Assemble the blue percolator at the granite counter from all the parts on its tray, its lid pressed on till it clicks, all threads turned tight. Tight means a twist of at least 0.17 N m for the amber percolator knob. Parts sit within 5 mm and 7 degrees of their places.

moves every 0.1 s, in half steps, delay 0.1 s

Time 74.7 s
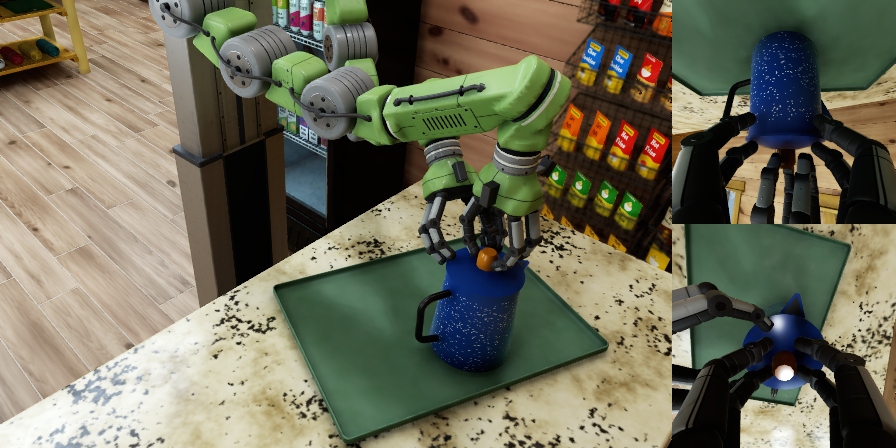C536 R564636416500600500556500417022t519481647i518519646m482521647r482480647e505595460 L557643427521566428596499527063t518540646i518461646m482461646r482542647e522638537

R508500503502528498500
R507500507502510498500 Lm500496501r500496501
Rr500509497 Lm500495501r500495500
R507500507500500500500
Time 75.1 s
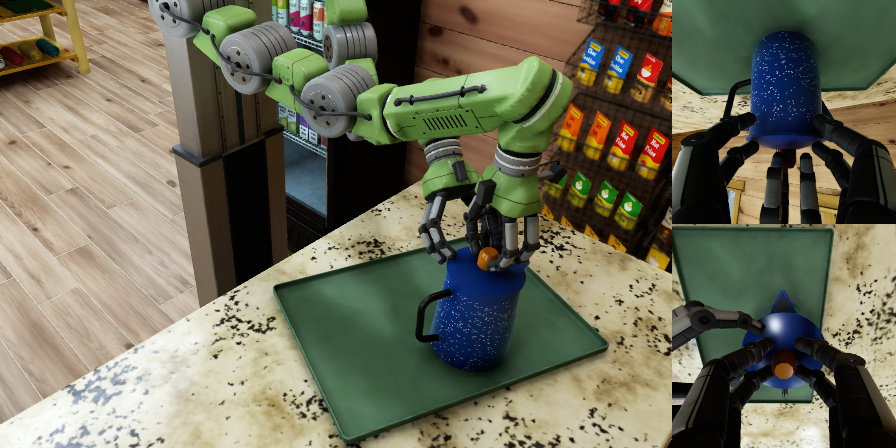C536 R564635416500600500541500409022t519481647i518519646m482519646r482481647e505594460 L557643427521566428596500528063t518540646i518461646m482462646r482542647e522638537

Lm500494501r500494500
Rm500489497
Rt500497500i500502500m500492497r500506498 Lm500494501r500494500
Rt500492500i500508500m500498498r500500498 Lm500493501
R505502507t500491500i500509500m500501498r500497499 Lr500493500
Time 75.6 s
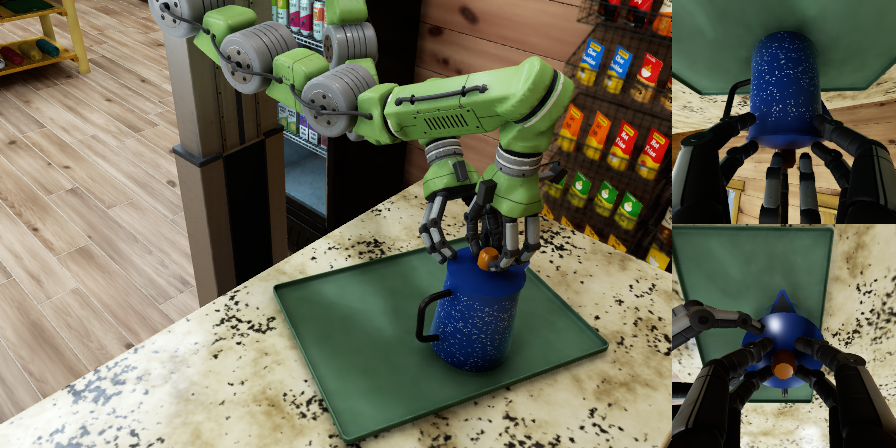C536 R564636415499600500541500409024t519480647i518520647m482519646r482480646e505594460 L557643427521566428596500528063t518540646i518461646m482462646r482542647e522638537

Rm500503498r500496499
R505500507m500504499r500495500 Lm500499500r500494500
Rm500504500r500495500 Lm500503499
Rt500499500m500504501r500495501 Lm500504499
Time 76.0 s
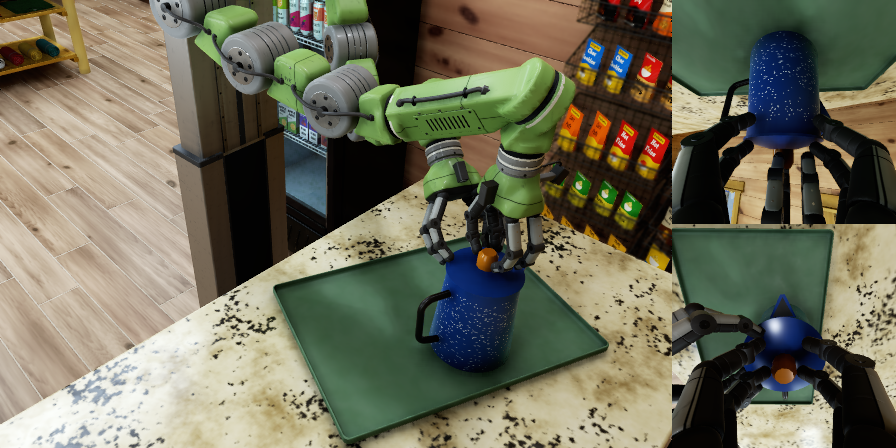C536 R565636416500600500541500409040t518472647i518528647m482523645r482475645e505594460 L557643427522566428596499528063t518540646i518461646m482455647r482539646e522638537

Rm500504502 Lm500505499
Rt500498500m500504502 Lm500505500
Lm500505500r500496500
hold
R499500504500496500500 Lm500505500
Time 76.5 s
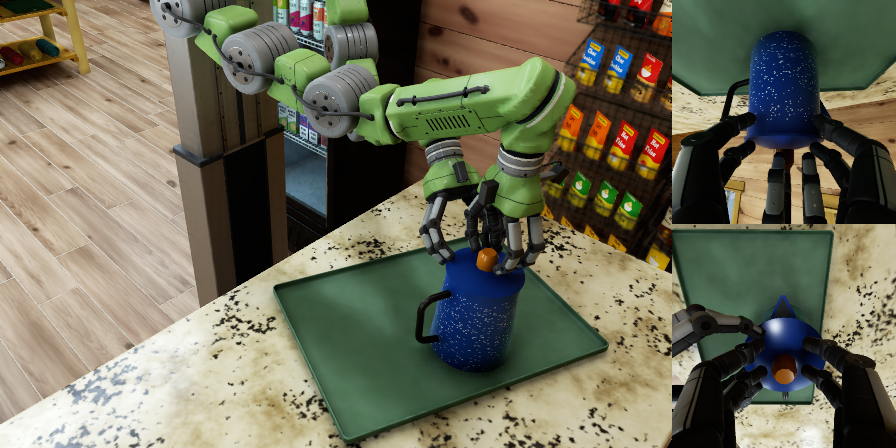C536 R565636416500600500541500409041t518472647i518528647m482528647r482472646e505594460 L557643427521566428596499528063t518540646i518461646m482458646r482540646e522638537

R497498507500478500500 Lm500505500r500496501
R495498509500460500500t501502500i500497500m500497500r500502500
R495498507500452500500t500505500i500495500m500494500r500505500 Lm500506500
R493498507500454500500t500505500
